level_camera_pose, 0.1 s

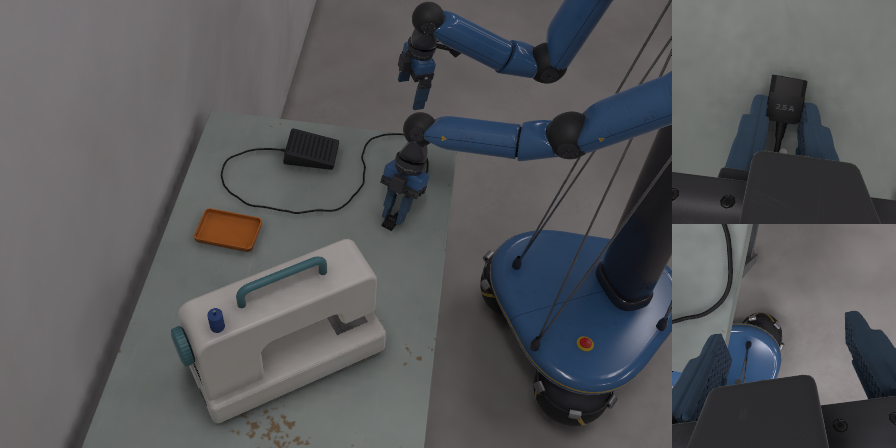R 187 1404 1551, -10 99 0, -30 -3 95, 94. L 133 1482 1213, -22 91 -34, -84 0 54, 27. Base. Camera 1500, 0 78 62, 100 0 0
R547851638490599500470497595094 L533871553478591466416500554027 B500500500

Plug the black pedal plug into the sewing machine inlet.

L532868551478591466417501556000
